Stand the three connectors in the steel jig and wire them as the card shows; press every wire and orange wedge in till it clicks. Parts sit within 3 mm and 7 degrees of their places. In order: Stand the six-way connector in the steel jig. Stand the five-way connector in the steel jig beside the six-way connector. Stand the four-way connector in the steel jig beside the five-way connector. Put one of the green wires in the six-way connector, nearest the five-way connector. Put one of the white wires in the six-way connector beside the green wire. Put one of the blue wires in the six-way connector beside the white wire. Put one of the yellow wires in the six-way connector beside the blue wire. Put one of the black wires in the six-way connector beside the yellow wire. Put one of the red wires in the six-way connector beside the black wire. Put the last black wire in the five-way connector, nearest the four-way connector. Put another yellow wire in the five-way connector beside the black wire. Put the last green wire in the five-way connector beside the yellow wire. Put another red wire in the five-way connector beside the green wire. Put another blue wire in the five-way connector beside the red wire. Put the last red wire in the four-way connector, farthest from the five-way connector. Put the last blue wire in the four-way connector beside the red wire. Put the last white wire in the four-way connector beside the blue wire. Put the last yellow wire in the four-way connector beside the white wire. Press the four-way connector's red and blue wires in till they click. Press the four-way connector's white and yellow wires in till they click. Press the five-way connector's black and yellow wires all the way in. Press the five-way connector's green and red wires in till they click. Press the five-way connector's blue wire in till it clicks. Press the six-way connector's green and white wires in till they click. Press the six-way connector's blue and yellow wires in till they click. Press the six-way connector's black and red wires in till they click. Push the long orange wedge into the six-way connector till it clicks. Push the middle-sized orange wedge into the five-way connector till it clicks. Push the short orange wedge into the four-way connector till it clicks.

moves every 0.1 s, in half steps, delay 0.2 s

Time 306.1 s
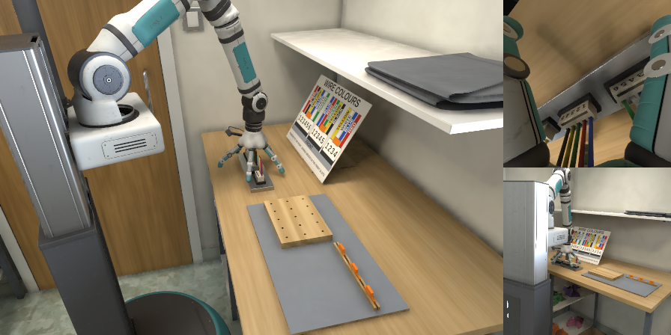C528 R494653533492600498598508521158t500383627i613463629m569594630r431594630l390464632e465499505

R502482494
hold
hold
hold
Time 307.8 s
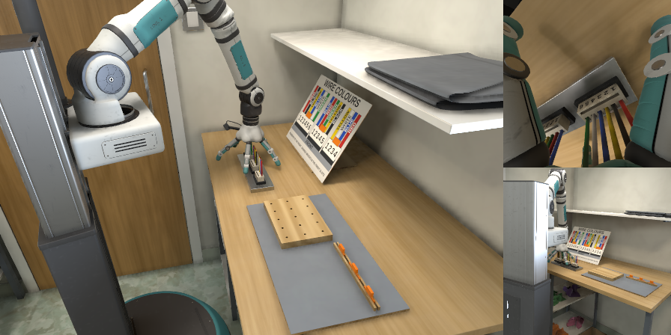C528 R492654546492600498597508521158t500383627i613463629m569594630r431594630l390464632e461502512

R495534492
R493528492
R493512492l499500498
R494496494l498500497
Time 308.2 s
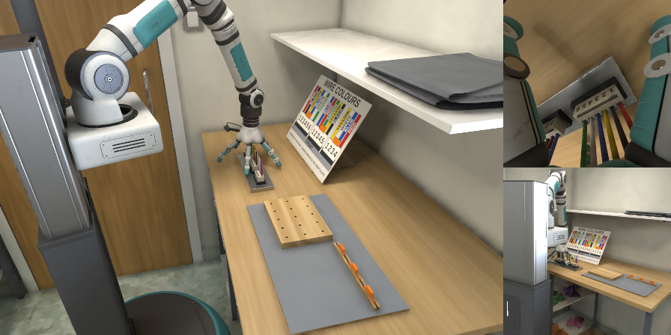C528 R492655547494600500597506521158t500383627i613463629m569594630r431594630l390464632e462503513

R494488504l497499496
R493486515
R493490519
R493498519
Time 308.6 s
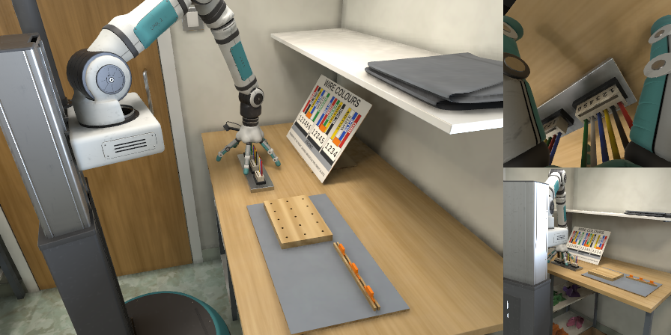C528 R492654547493600499597508521158t500383627i613463629m569594630r431594630l392465634e461502512

R495510510
R498520502
R500526498
R498534494
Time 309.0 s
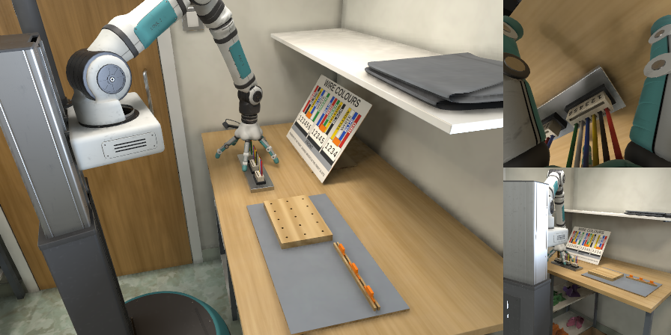C528 R491654551492600498597508521158t500383627i613463629m569594630r431594630l392465633e460503514

R495534492
R495530492l499500498
R495512492l498500497
R494496494l497500496
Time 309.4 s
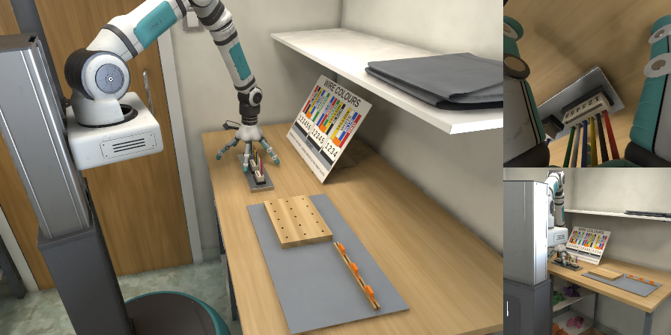C528 R491655552494600499597506521158t500383627i613463629m569594630r431594630l391464633e460504515

R494488504l496499494
R495486514l494498493
R493490519l495498494
R493498517
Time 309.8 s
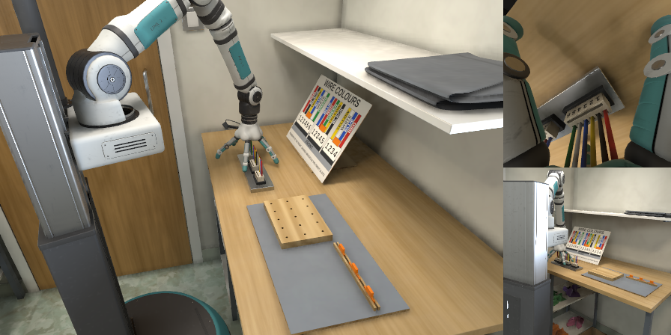C528 R491654552493600498597508521158t500383627i613463629m569594630r431594630l393465634e460503515

R495512510
R498522502
R500526498
R498534494
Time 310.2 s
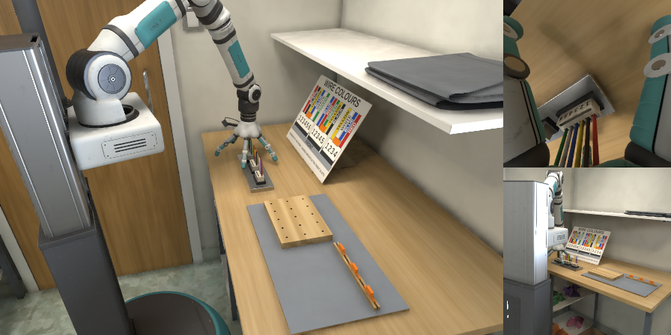C528 R490654556492600498597508521158t500383627i613463629m569594630r431594630l391465633e459505517

R495534492
R495528492l499500498
R495512492l498500497
R495496492l497499496
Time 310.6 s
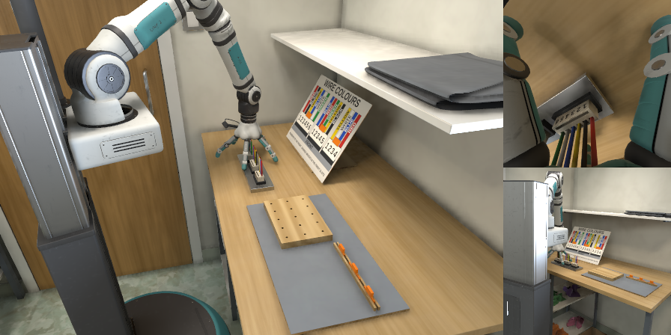C528 R490655557494600499597506521158t500383627i613463629m569594630r431594630l391464633e459506517

R498486494l496499494
R499478492l494498493
R499462490l495498494
R499452488
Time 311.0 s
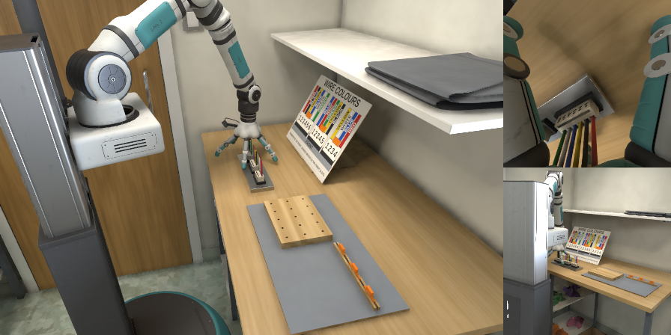C528 R490654556493600498597508522158t500383627i613463629m569594630r431594630l392465634e459504516

R499460490
R500474494
hold
R500496496
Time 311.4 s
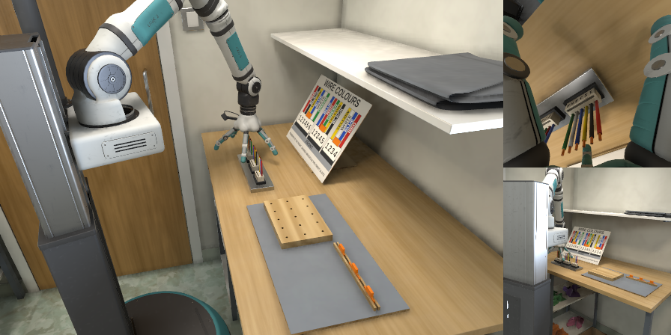C528 R490646555492600499597508521158t500383627i613463629m569594630r431594630l391465633e457498513

hold
hold
hold
Rt500504505i495502504m492489510r508490509l500500501
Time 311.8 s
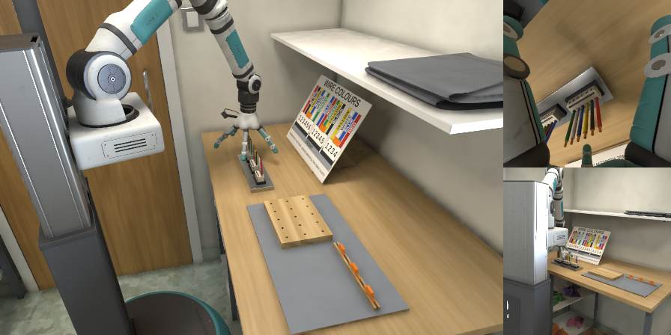C528 R490644554492600498597508521158t500383627i613463629m569594630r431594630l391465633e456497513

Rt500520516i482506514m488484513r512484513l509503508
Rt500522516i481506513m488484512r512484512l512504509
Rt500528516i481506512m487483510r512483510l519506512
Rt500518509i480507510m487483508r513483508l520507511
Rt500512505i479507508m487482507r513482507l521507510
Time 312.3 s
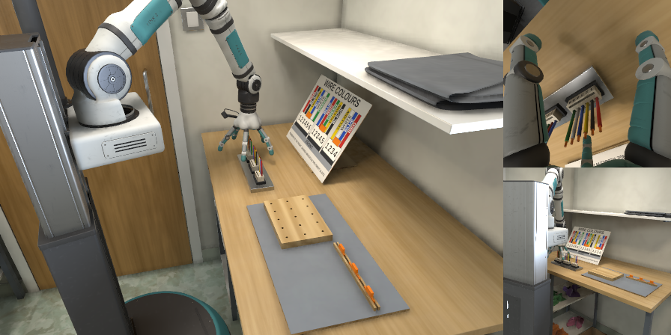C528 R490644554492600498597508521158t500401642i597468640m558579642r442580641l399467639e456497513

Rt500507502i479507507m489484505r512484505l521507508
Ri479507505m491488502r509487502l522507506
Rt500506501i478507503m494491500r507490500l522507504
Rt500508501i478507502m495493499r505492499l522507503
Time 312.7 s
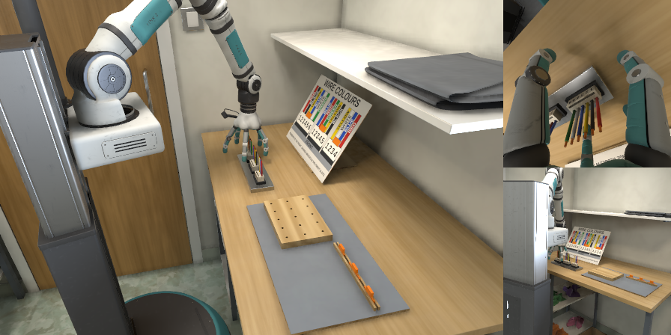C528 R490644554492600498597508521138t500418649i574476650m544560650r456560649l424475651e456497513

Rt500510501i478507500m495494499r505493499l522507501
Rt500510500i479507498m495494498r505493498l521507499
R500496498t500512499i479507497m496494498r505494498
R500482498t500513498i482506496m496495498l511504498
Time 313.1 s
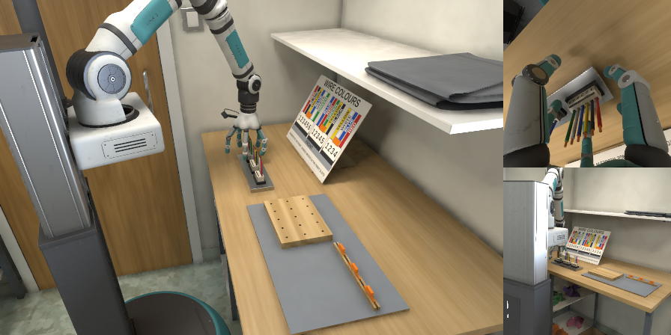C528 R490644554492600498597508521116t500427650i549484652m537551649r463550648l449484655e456497513

R500464498t500514497i487504496m498497499r502498499l509503497
R500436498i493502497l508502497
R500414496l506502497
R505412486l506502496
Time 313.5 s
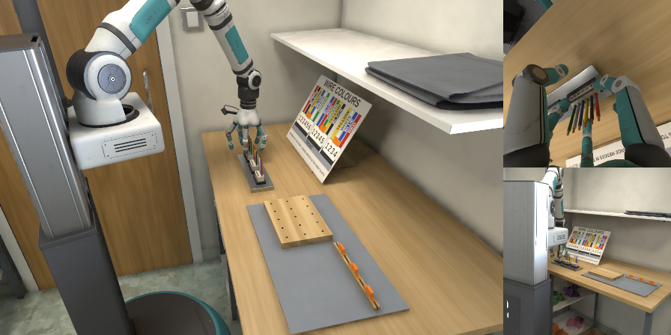C528 R490639554492600498597508521096t500443648i529491647m533545647r467545647l464489652e455495511

R511428467l506502496
R523460442500500500500
R534490417
R540506403500500498500
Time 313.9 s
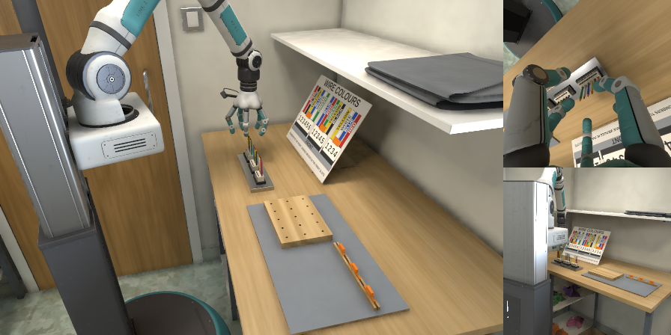C528 R492623550493600499597507522094t500446647i527491647m533545647r468545646l472491647e450484503

R542508398
R542510394
R542510394500502498500
R542508396
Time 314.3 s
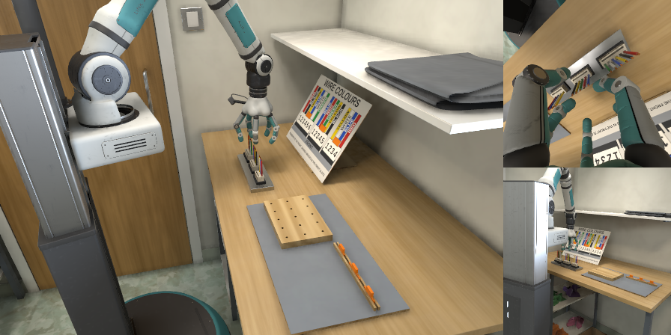C528 R501624530493600499597507522094t500446647i527491647m533545647r468545646l473491646e454481494

R542508396500500496500
R542508394
R542510394500500496500
R544510396
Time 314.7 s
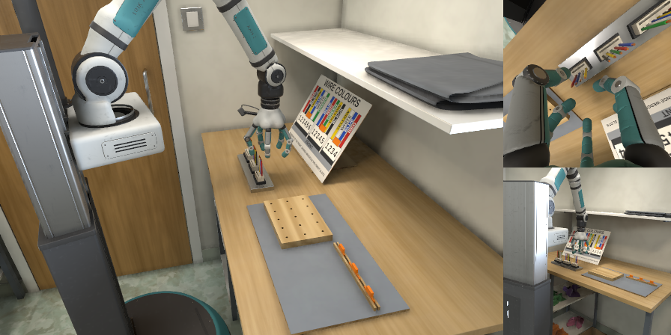C528 R510626507495600500598505521094t500446647i527491647m533545647r468545646l473491646e459480484

R542508396
R542508396498502496500
R542510396
R544510396500500496500
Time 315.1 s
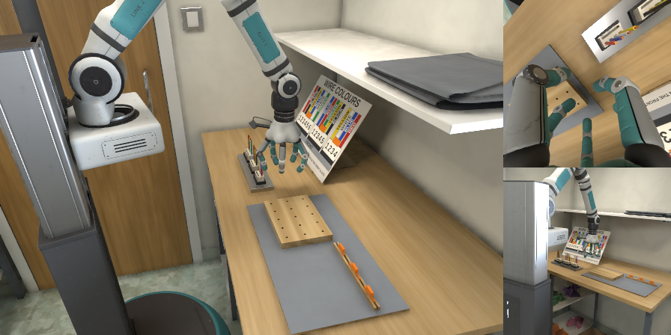C528 R520628485496600500598504521094t500446647i527491647m533545647r468545646l473491646e465482473

R542508396
R542508396500500496500
R542510396
R542510396
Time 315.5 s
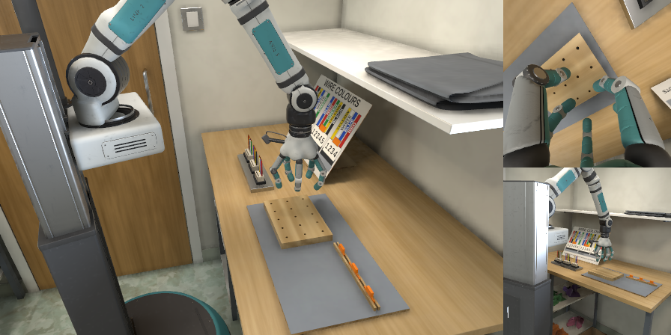C528 R529631463498600500598502521094t500446647i527491647m533545647r468545646l473491646e470485462

R542508396
R542508396500502498500
R542508398
R542508398498500498500
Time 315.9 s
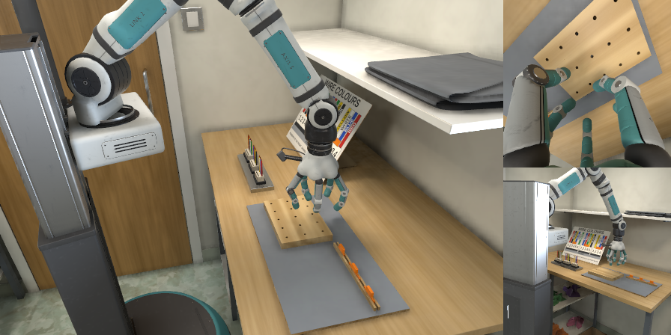C528 R539633441499600501598501520094t500446647i527491647m533545647r468545646l473491646e475491451

R540508399
R540510399
R540512401500500498500
R535518413
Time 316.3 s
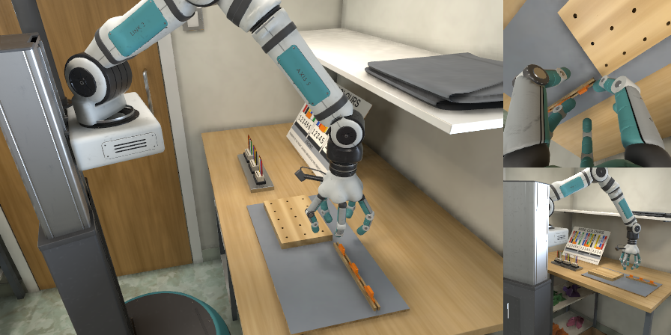C528 R548635418500600500598500520094t500446647i527491647m533545647r468545646l473491646e479499439

R529526430
R517530459
R505528484
R498514498
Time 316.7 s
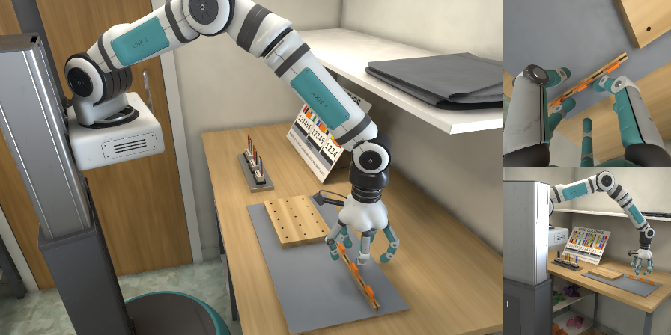C528 R556640401500600501598500520094t500446647i527491647m533545647r468545646l473491646e482511430

hold
R498498502
hold
hold
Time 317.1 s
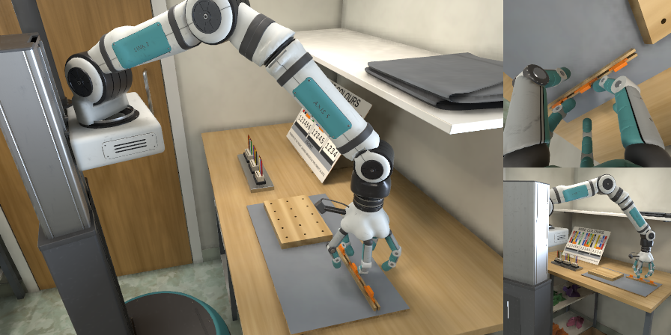C528 R556643400500600500598500520094t500446647i527491647m533545647r468545646l473491646e484514428

hold
hold
hold
R496496502
R494496504
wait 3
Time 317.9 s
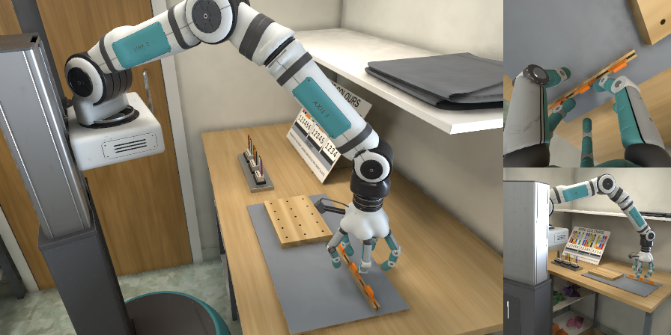C528 R556643400500600500598500520094t500446647i527491647m533545647r468545646l473491646e483514429

R498508500
R496518500
R496522500
R496518502
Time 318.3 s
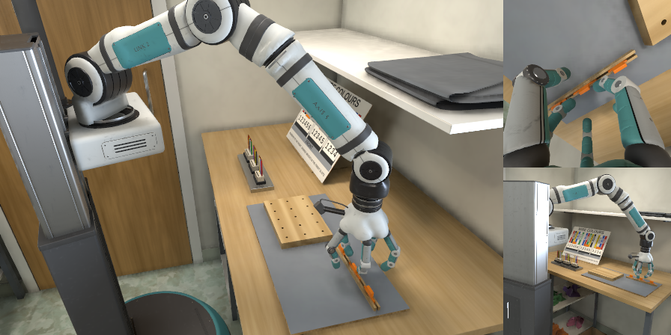C528 R556645401500600500598500520094t500446647i527491647m533545647r468545646l473491646e484514429

R496510502
hold
hold
Ri496501501l504501501
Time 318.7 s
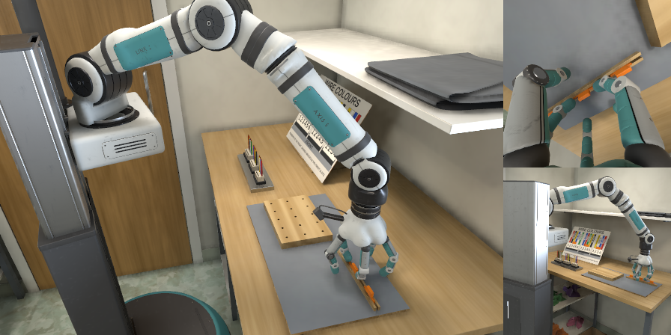C528 R555648401500600500598500520094t500446647i527491647m533545647r468545646l473491646e485517428

R498498500
hold
Ri497501500l504501500
Ri497501500
Ri497501500l503501500
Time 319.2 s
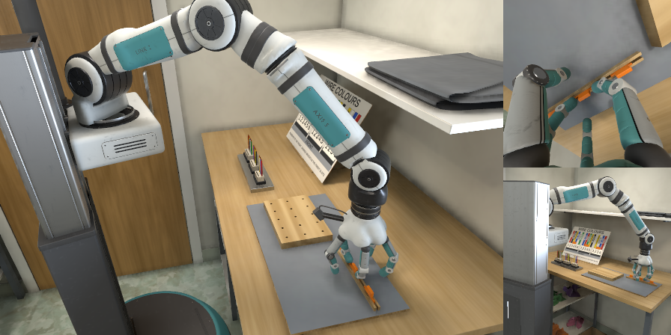C528 R555648401500600500598500520094t500446647i524492648m533545647r468545646l476492647e485517428

Ri496501500l503501500
Ri496501500l504501500
Ri496501500l504502500
Ri495502499l504502499
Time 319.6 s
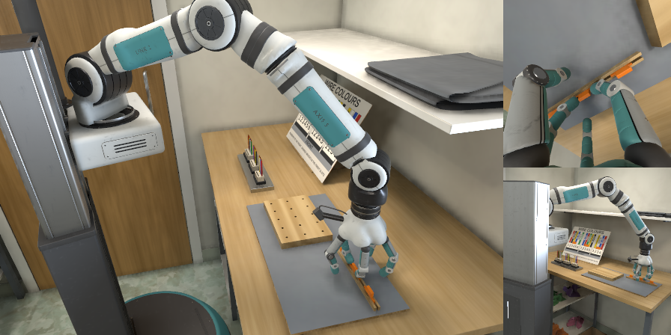C528 R555648401500600500598500520094t500446647i521493648m533545647r468545646l480493648e485517428

Rl503501499
Ri495502498l505501498
R498496500i494502497l507501497
R498484500i492502496
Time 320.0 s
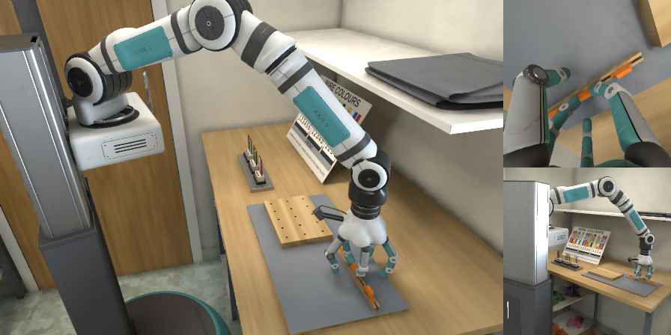C528 R555648401500600500598500520094t500446647i518495648m533545647r468545646l482495648e485517428

R496468504i492501496l508501497
R489450519i492500496l508500496
R481442540i492499496l509500496
R471454564
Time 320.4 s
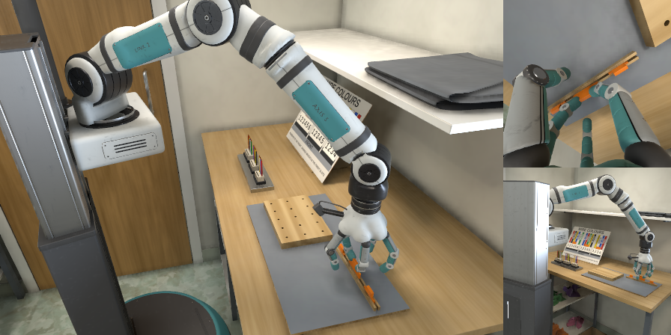C528 R555644401500600500598500520094t500446647i517495647m533545647r468545646l483495647e484515429

R463474585
R457482596
R456482600
R456482600
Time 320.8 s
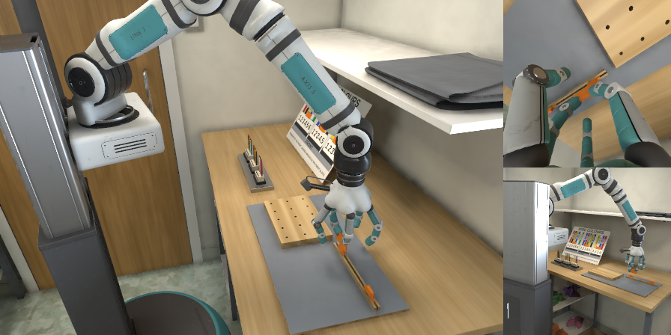C528 R549636416501600500598499520094t500446647i517494647m533545647r468545646l483495647e480503436

R456484600
R456484598
R454482598
R456482600
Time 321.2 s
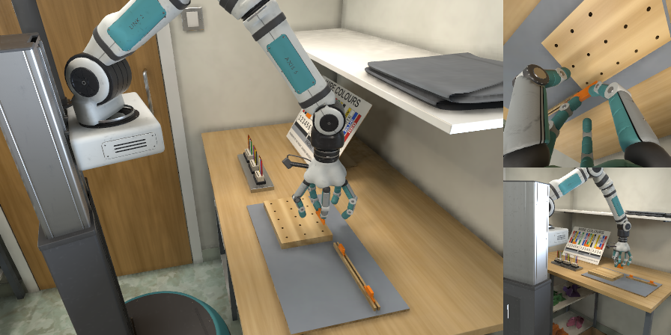C528 R540633438501600500598499520094t500446647i517494647m533545647r468545646l483495647e476493446

R456482600500498502500
R456484598
R456484598
R456482598
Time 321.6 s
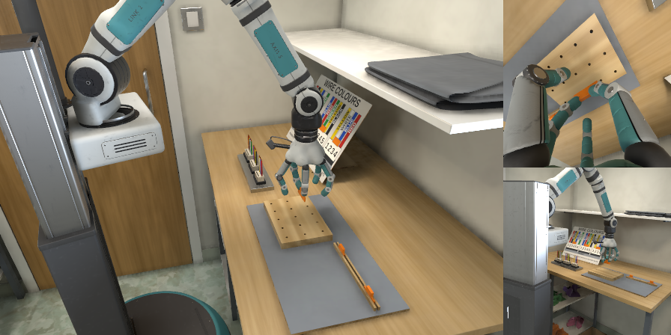C528 R530629459500600499598500521094t500446647i517494647m533545647r468545646l483495647e470485458

R456482598
R458482598
R458484598
R458484598
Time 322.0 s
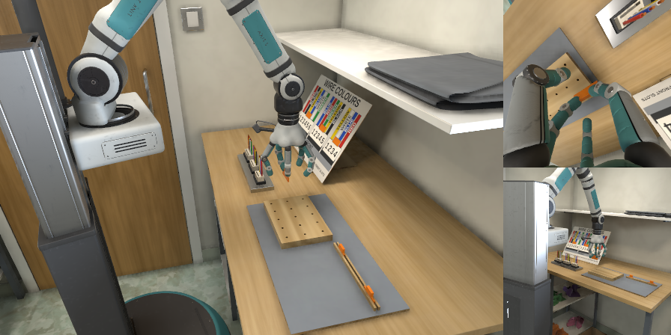C528 R521626480500600499598500521094t500446647i517494647m533545647r468545646l483495647e464480468

R456484598
R456482598502498500500
R456482598
R457482596
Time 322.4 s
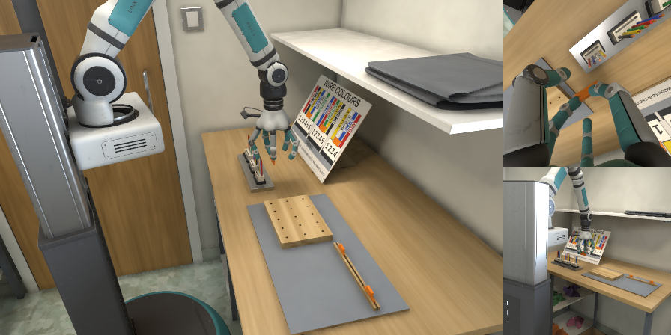C528 R512623502500600499598500521094t500446647i517494647m533545647r468545646l483495647e458478478

R457484596
R458484598
R458484598
R457482596
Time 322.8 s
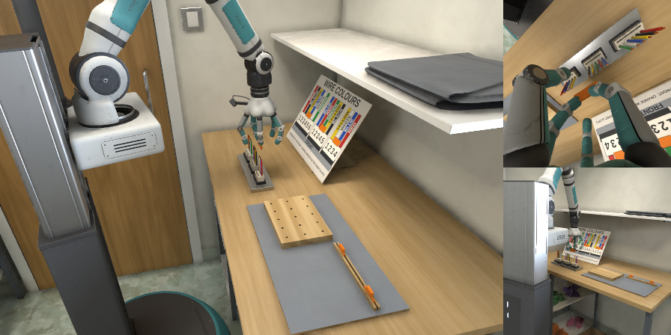C528 R503620524500600499598500522094t500446647i517494647m533545647r468545646l483495647e451476487

R459486592
R462508581
R469534567
R483562537
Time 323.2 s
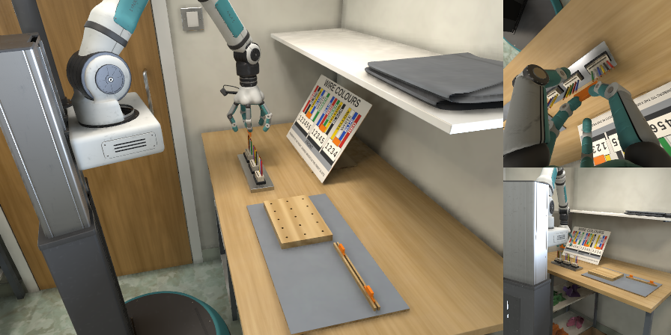C528 R494617544501600499598500522094t500446647i517494647m533545647r468545646l483495647e446477496

R495576512
R498566498
R500542496
R500518496
